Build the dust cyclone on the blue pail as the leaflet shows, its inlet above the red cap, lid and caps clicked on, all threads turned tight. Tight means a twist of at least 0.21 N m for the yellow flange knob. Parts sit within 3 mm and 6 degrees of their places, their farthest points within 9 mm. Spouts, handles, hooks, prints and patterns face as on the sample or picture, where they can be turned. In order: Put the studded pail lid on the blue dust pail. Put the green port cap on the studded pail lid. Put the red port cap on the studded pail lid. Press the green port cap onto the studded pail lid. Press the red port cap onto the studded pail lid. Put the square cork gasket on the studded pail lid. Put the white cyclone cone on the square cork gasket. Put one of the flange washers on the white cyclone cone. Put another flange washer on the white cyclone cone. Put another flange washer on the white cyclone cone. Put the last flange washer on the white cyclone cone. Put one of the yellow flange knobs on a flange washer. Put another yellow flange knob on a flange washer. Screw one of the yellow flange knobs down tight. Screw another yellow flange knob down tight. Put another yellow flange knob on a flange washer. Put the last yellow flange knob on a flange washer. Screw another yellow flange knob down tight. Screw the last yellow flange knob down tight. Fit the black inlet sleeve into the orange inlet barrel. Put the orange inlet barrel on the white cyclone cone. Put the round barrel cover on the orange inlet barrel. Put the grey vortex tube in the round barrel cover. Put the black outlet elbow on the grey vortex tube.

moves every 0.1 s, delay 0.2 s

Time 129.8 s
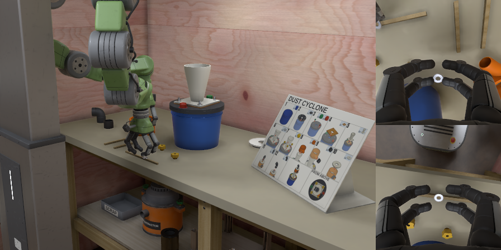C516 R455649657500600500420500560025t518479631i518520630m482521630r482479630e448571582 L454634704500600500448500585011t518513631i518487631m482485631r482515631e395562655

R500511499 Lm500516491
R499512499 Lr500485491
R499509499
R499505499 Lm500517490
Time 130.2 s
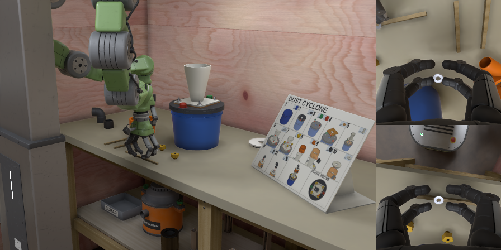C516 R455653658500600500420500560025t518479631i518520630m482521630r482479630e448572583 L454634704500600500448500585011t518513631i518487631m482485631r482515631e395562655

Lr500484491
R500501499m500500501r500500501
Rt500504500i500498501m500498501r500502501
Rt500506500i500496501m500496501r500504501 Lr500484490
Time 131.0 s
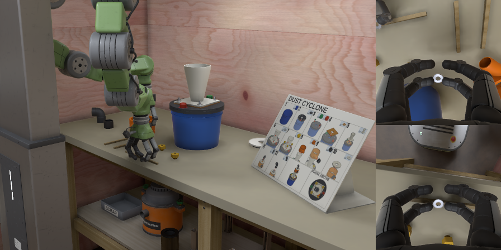C516 R455654658500600501420500560016t518485631i518517631m482517630r482483630e448572583 L454634704500600500448500585011t518513631i518487631m482485631r482515631e396562655

Rt500503498i500493496m500494497r500506497 Lm500519489
Ri500495498m500495498r500505498 Lr500482489
Ri500497498m500494497r500506497 Lm500519488
Ri500498499m500493497r500507497
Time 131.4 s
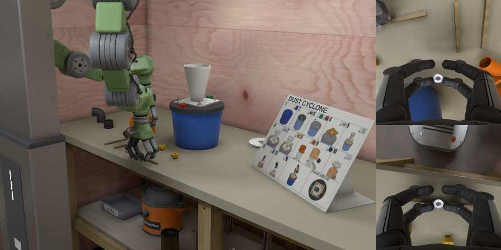C516 R455654658500600501420500560008t518487629i518510628m482516630r482484630e448572583 L454634704500600500448500585011t518513631i518487631m482485631r482515631e396562655

Rt500501499i500498499m500492496r500508496 Lm500520488
Rt500502499i500497499r500509496 Lr500481489
Rt500502499m500491496 Lr500481488
Lm500520487
Rt500497503i500507504m500497501r500503501
Ri500507504 Lr500480488
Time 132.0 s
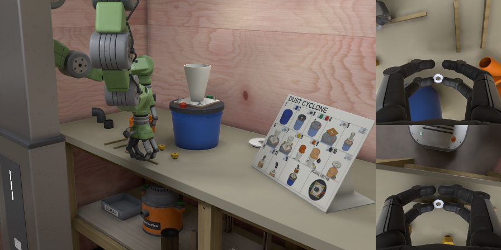C516 R455654658500600501420500560001t518490628i518507627m482516630r482484630e448572583 L454634704500600500448500585011t518513631i518487631m482485631r482515631e396562655

Rr500504501 Lm500521487
Rm500496500 Lr500480487
R500502498499500501500r500505500 Lm500521486
Lr500479487
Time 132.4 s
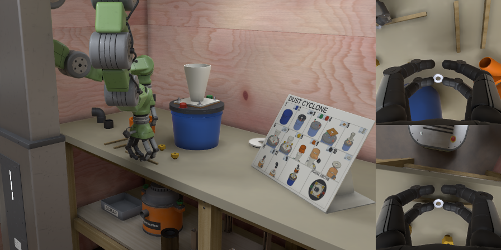C516 R455654658501600501420500560010t518487631i518513630m482516631r482484631e448572583 L454634704500600500448500585011t518513631i518487631m482485631r482515631e396562655

Rm500495499r500505499
Rr500506499 Lm500522486r500479486
Rm500494498
Rr500506498 Lm500522485
Rm500493498 Lr500478486
R499500498r500507498 L500496500
R499497498m500492498 L500490500500501500500r500478485
R500490499m500492497r500508497 L502480501500504499500m500523485
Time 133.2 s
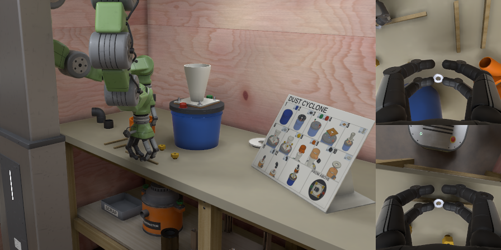C516 R455654658500600501420500560011t518486631i518513630m482516632r482484632e448572583 L454634704500600500448500585011t518513631i518487631m482485631r482515631e396562655

R500481499m500492496r500508496 L505470503499509499500m500523484r500477485
R504471500500498500500 L510462507498517499500
R511463502500493500500m500491495r500509495 L515457511498525498500r500477484
R522460505500488501500 L519455514498531497500
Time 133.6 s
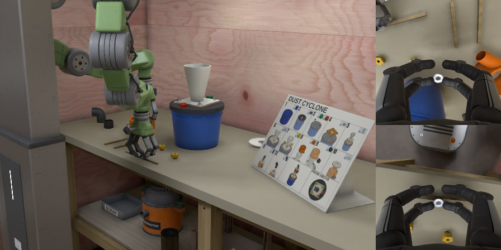C516 R455650658500600500420500560011t518486631i518513630m482515633r482484633e448571582 L455626705501600499453501588011t518513631i518487631m482485631r482515631e396559656

R531462507500483502500m500491494r500509494 L521457516498534496500
R536463509501479502500r500510494 L522458518498536495500r500476484
R538465510501478502500m500490494r500510493 L522460517498536495500m500524483r500476483
R539467510501478501500m500490494 L521461516499535495500
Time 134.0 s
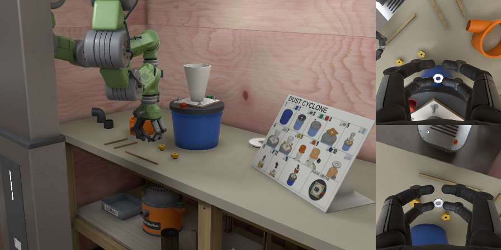C516 R465631660497600501409497541011t518486631i518513630m482515632r482484632e451566585 L465605712505600495503505600011t518513631i518487631m482485631r482515631e406550666

R540467510502477501500r500511493 L521462516500535494500
R540468509502476501500m500489493 L518465514500531494500
R540469509502476501500r500511493 L515471512500526495500
R541469510503476501500r500512493 L511479508500520496500m500525482r500475482
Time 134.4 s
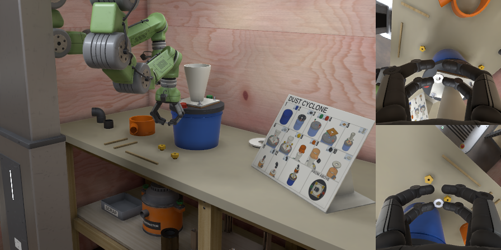C516 R481619665495600502401494512011t518486631i518513630m482516632r482484631e455563591 L473590719508599490549505587011t518513631i518487631m482485631r482515631e413543673

R542470510503476501500m500488493 L507487505500512497500
R542470509503476501500m500488492 L503493502500506498500
R541469510503476501500m500487492
R541469510504476501500r500513493
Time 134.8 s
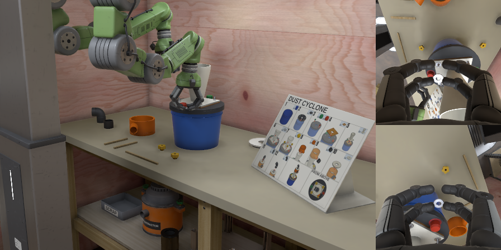C516 R501604670491599504405492471011t518486631i518513630m482516631r482485631e468554604 L479581724511598486574501568011t518513631i518487631m482485631r482515631e418536679

R541470509504476501500 Lm500525481r500474481
R542470509504476500500m500486492r500514492
R541470510504477500500 L500499499m500526481
R538472509505478500500
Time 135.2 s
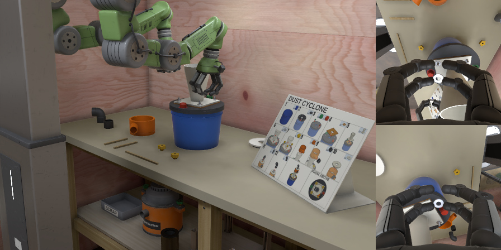C516 R520591674487599505422492438011t518486631i518513630m482516631r482484631e482544613 L479581723511598486574501567011t518513631i518487631m482485631r482515631e418536679

R533476508505481500500m500485491 Lr500474480
R524482505503486500500r500515492
R514487502502491499500m500484491 Lm500526480r500473480
R506492501502495499500r500515491
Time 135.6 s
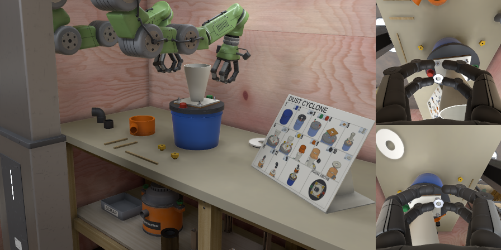C516 R534581678484599506442495419011t518486631i518513630m482516631r482484631e492535619 L479581724511598486574501567011t518513631i518487631m482485631r482515631e418536679

Rr500516491
Rm500483490 Lm500527480r500473479
R499500498
Rr500517490
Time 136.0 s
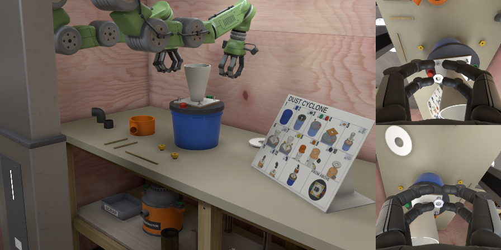C516 R539578679484598506450497414011t518486631i518513630m482516631r482484631e496531620 L479580723511598486574501567011t518513631i518487631m482485631r482515631e418536679

Rm500482490 Lm500527479
hold
Rm500482489r500518490
hold
Rm500481489r500518489
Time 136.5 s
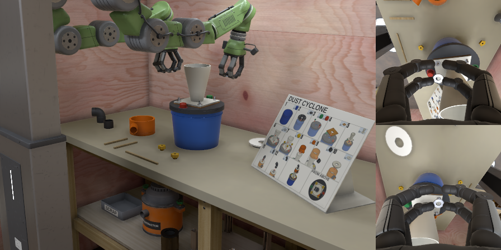C516 R539578679484598507450497414011t518486631i518513630m482516631r482484631e496532620 L479581724511598486574501567011t518513631i518487631m482485631r482515631e418536679

Rr500519489
Rm500481488 Lr500473478
Rm500480488
Rr500520488
hold
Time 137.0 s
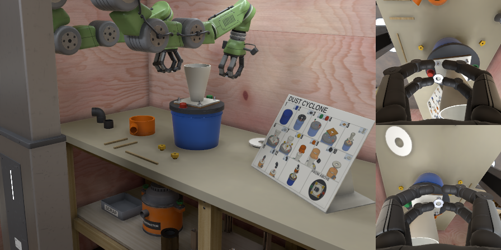C516 R539578679484598507450498414011t518486631i518513630m482516631r482484631e496532620 L479580724511598486574501567011t518513631i518487631m482485631r482515631e418536679

B503503500
Rm500479487r500521487 B512511500
B523520499
B531527498
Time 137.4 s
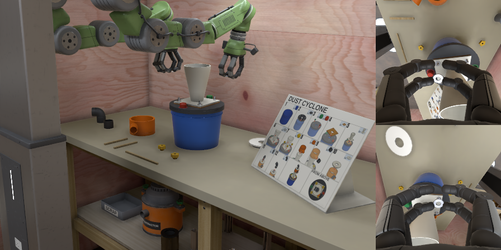C516 R539578679484598507450498414011t518486631i518513630m482515631r482484631e496532621 L479580724511598486574501567011t518513631i518487631m482485631r482515631e418536680

B532528499
Rm500478486r500522486 L499502505 B526523500
B514512500
hold
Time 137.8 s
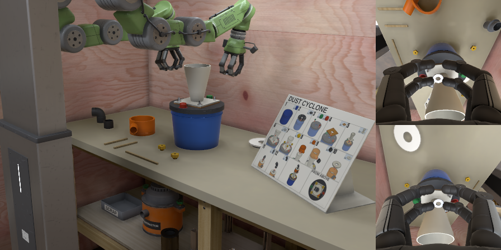C516 R541579698484598506449497414011t518486631i518513630m482515631r482484631e498531640 L482581742511598486574502567011t518513631i518487631m482485631r482515631e420536699

hold
R498495486m500477485r500523485
hold
hold
